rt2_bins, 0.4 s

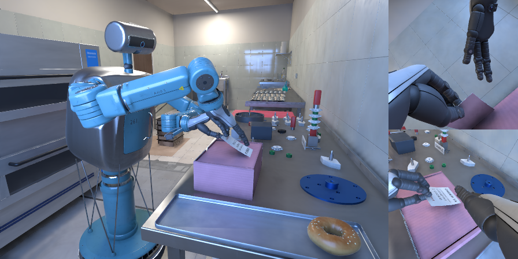R 601 -240 177, -46 24 -86, 80 54 -27, 29, tips 56 104 74, 27 143 97, 4 153 102. L 607 -120 157, 82 0 -57, -57 0 -82, 0, tips 15 -41 124, 21 -53 125, 4 -53 125. Base. Camera 796 -866 380, -36 90 -26, 93 37 -2

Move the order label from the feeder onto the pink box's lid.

0 128 129 127 128 128 128 178 128 128 128 128 128 128 128 128 128 128 128 127 128 128 128 255 128 128 128 128 128 128 128 128 128 128 128 128
